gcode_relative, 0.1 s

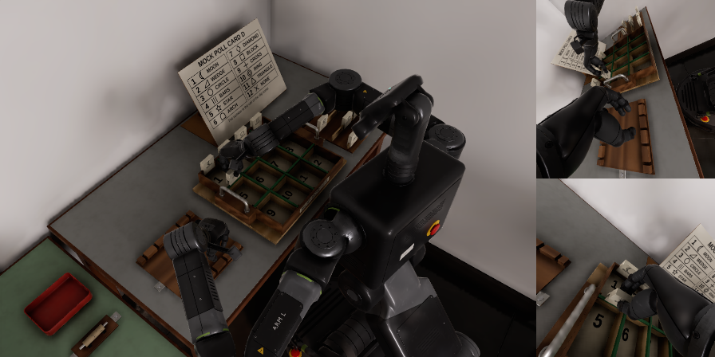R 479 126 108, 2 1 -100, 98 20 2, 10, tips 15 34 125, 24 59 125, 6 60 125, -10 43 56, -22 42 51. L 256 348 165, 0 0 -100, -54 84 0, 30, tips 15 -25 124, 24 -70 125, 7 -69 125, -10 -41 66, -22 -39 60. Base. Camera -261 634 1150, 48 -42 -77, -66 -75 1

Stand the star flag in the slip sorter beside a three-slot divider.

T1 G91 G1 X-0.8 Y0.0 Z-2.0 A0.0 B0.0 C0.0 S0.0
T2 G91 G1 X0.0 Y0.0 Z0.0 A0.0 B0.0 C0.0 S30.2
